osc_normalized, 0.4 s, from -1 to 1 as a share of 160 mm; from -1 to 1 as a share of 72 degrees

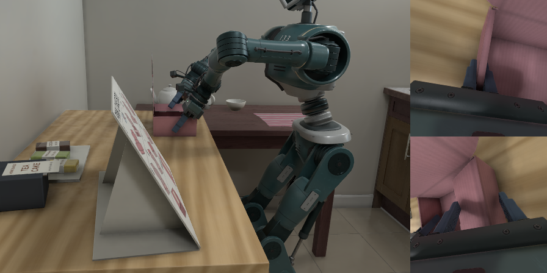R 504 -171 60, 58 38 -72, 0 -89 -46, 74. L 494 42 31, 59 1 -81, 1 -100 0, 9. Base. Camera 552 1415 405, -12 -95 -28, -99 11 3

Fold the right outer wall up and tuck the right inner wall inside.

[-0.003, -0.025, -0.137, -0.218, 0.003, -0.004, -0.06, 0.000, 0.000, 0.000, 0.000, 0.000, 0.000, 0.99, 0.000, 0.000, 0.000]
